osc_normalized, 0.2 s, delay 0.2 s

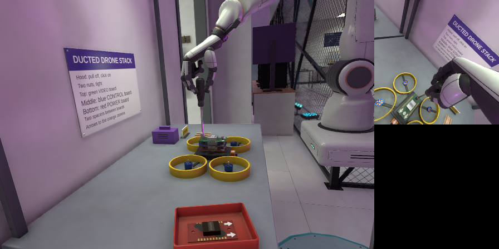R 570 69 1140, 1 0 -100, 96 27 1, 22, tips 21 44 176, 34 86 178, 9 88 177, -14 60 79, -31 60 72. Base. Camera 383 887 1215, 28 -93 -25, -96 -27 -8

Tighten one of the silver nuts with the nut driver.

[-0.009, 0.001, -0.005, -0.001, 0.011, -0.252, 0.89, 0.000, 0.000, 0.000, 0.000, 0.000, 0.000, 0.000, 0.000, 0.000, 0.000, 0.000, 0.000, 0.000, 0.000, 0.000, 0.000, 0.000, 0.000]
